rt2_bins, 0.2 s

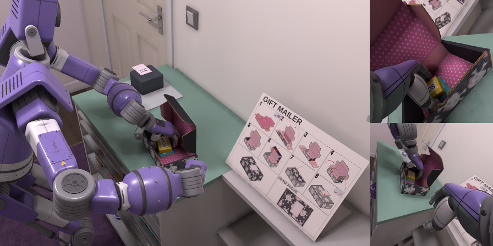R 464 -382 908, 11 17 -98, 52 83 20, 46, tips 15 16 124, 21 78 125, 4 77 126, -13 77 122. L 462 -103 834, 2 17 -98, -99 13 0, 56, tips 15 -11 125, 21 -83 126, 4 -82 125, -12 -82 121. Base. Camera 152 -1115 1817, 28 72 -64, 93 -36 1

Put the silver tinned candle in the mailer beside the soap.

0 128 128 128 128 128 128 133 128 128 128 128 128 128 128 128 128 128 128 128 128 128 129 128 128 128 106 128 128 128 128 128 128 128 128 128 128 128 128 128 128 128
